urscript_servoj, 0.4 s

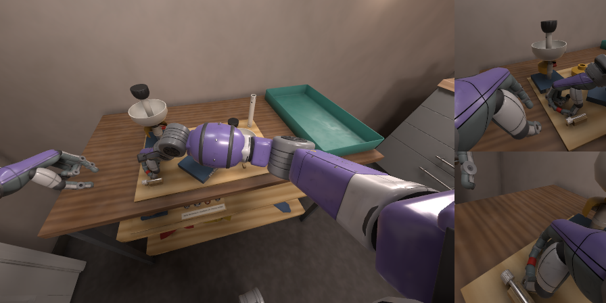R joints 87 19 -71 86 -133 53 -128, 563 98 6, -14 38 -91, 94 35 0, 3, tips 17 33 106, 18 59 109, 6 43 74, -10 40 66. L joints 58 65 -26 114 -100 50 -154, 520 204 118, 1 -51 -86, -97 21 -14, 15, tips 15 -26 124, 15 -68 126, 6 -44 74, -10 -40 66. Torso joints 369. Base. Head -24 47. Camera 177 -32 447, 62 -27 -73, -40 -92 0
servoj([1.5254, 0.3231, -1.2339, 1.5085, -2.3169, 0.9206, -2.2285]) # right
rq_move(248) # right
set_thumb([0.017, 0.033, 0.106]) # right
set_index([0.018, 0.059, 0.109]) # right
set_middle([0.006, 0.043, 0.074]) # right
set_ring([-0.010, 0.040, 0.066]) # right
servoj([1.0088, 1.1261, -0.4471, 1.9813, -1.7463, 0.8689, -2.6801]) # left
rq_move(215) # left
set_thumb([0.015, -0.026, 0.124]) # left
set_index([0.015, -0.068, 0.126]) # left
set_middle([0.006, -0.044, 0.074]) # left
set_ring([-0.010, -0.040, 0.066]) # left
set_torso([0.369])
set_base([0.000, 0.000, 0.0000])
set_head([-0.4129, 0.8202])

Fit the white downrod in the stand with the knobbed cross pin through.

servoj([1.5198, 0.3256, -1.2345, 1.5176, -2.3315, 0.9179, -2.2180]) # right
rq_move(255) # right
set_thumb([0.018, 0.037, 0.104]) # right
set_index([0.019, 0.054, 0.105]) # right
set_middle([0.006, 0.043, 0.070]) # right
set_ring([-0.010, 0.040, 0.062]) # right
servoj([1.0081, 1.1269, -0.4469, 1.9818, -1.7461, 0.8682, -2.6801]) # left
rq_move(214) # left
set_thumb([0.015, -0.025, 0.124]) # left
set_index([0.016, -0.068, 0.125]) # left
set_middle([0.006, -0.044, 0.075]) # left
set_base([0.000, 0.000, -0.0002])
